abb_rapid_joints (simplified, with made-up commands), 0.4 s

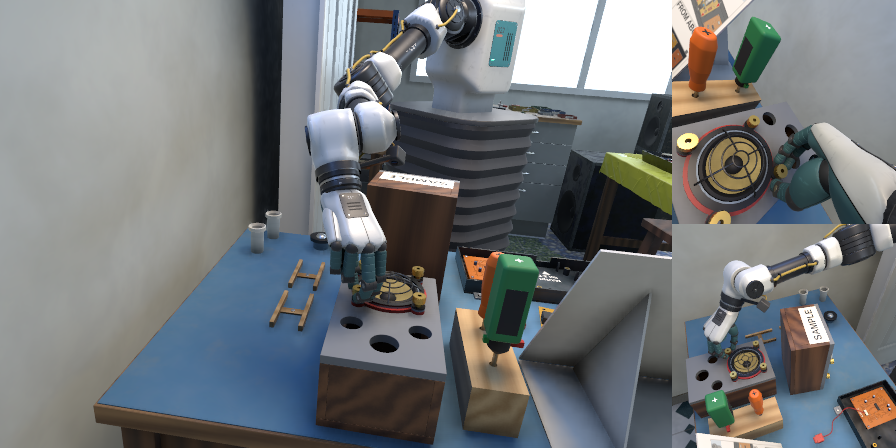R joints 21 57 54 64 -54 -22, 429 -691 136, -1 0 -100, 98 -20 -1, 19, tips 15 30 124, 24 64 126, 6 64 125, -10 40 66, -21 39 59. Torso joints 440. Base. Camera 879 -1057 456, -76 54 -36, 55 83 7
MoveAbsJ [20.5,56.9,54.1,64.4,-54.2,-22.0], v10, fine, tool0;
g_MoveTo 19.0;
Set_thumb [14.7,29.9,124.3];
Set_index [23.7,64.0,125.6];
Set_middle [6.3,63.8,125.2];
Set_ring [-9.6,40.1,65.6];
Set_little [-21.2,39.3,59.0];
Set_torso [439.7];
Set_base [0.0,0.0,0.0];

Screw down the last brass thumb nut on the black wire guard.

MoveAbsJ [19.4,57.1,55.2,64.2,-53.4,-20.4], v20, fine, tool0;
g_MoveTo 0.0;
Set_thumb [14.7,34.9,124.3];
Set_index [23.7,58.0,125.6];
Set_middle [6.3,58.8,125.2];
Set_ring [-9.6,40.2,65.2];
Set_little [-21.0,39.4,58.7];
